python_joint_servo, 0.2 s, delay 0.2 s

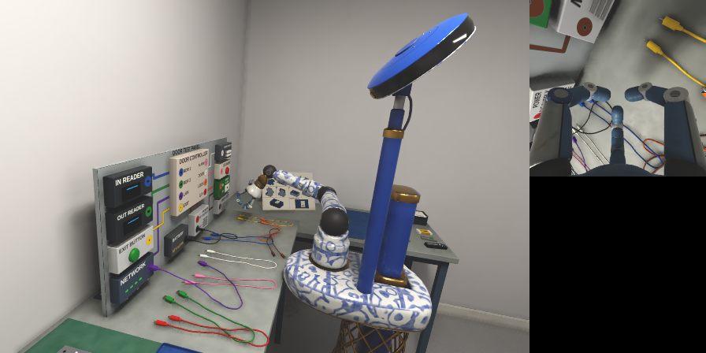R joints 91 91 104 90 94 -72 -8, 536 -363 119, 53 7 -84, -84 -9 -54, 23, tips 0 -20 133, 17 10 133, -17 9 133. Torso joints 574. Base. Camera 137 1055 663, 19 -95 -24, -97 -22 8
arm.servo_j([1.587, 1.594, 1.814, 1.566, 1.639, -1.256, -0.138])
arm.gripper.move(0.023)
arm.move_thumb(0.000, -0.020, 0.133)
arm.move_index(0.017, 0.010, 0.133)
arm.move_middle(-0.017, 0.009, 0.133)
torso.move(0.574)
base.move(0.000, 0.000, 0.000)

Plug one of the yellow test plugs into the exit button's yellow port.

arm.servo_j([1.464, 1.639, 1.826, 1.091, 1.679, -1.275, -0.531])
arm.move_index(0.017, 0.010, 0.132)
arm.move_middle(-0.017, 0.010, 0.132)
torso.move(0.572)
